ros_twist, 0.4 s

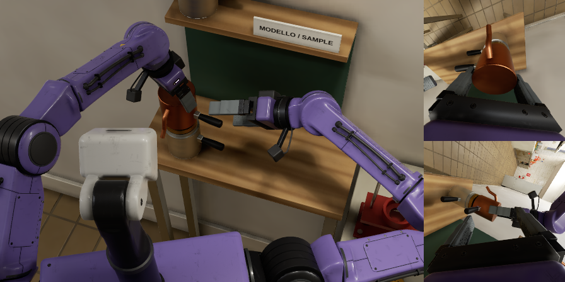R 462 -193 247, 43 82 -38, -26 51 82, 94. L 571 -91 208, 14 -22 -97, 83 56 -1, 85. Base. Camera -336 -101 1277, 58 -4 -81, -13 -99 -5

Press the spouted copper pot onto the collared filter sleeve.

right_twist: {linear: {x: 0.000, y: 0.000, z: 0.000}, angular: {x: 0.00, y: 0.00, z: 0.00}}
right_gripper: {position: 0.094}
left_twist: {linear: {x: 0.000, y: 0.000, z: -0.023}, angular: {x: 0.00, y: 0.00, z: 0.02}}
left_gripper: {position: 0.075}
cmd_vel: {linear: {x: 0.000, y: 0.000}, angular: {z: 0.000}}
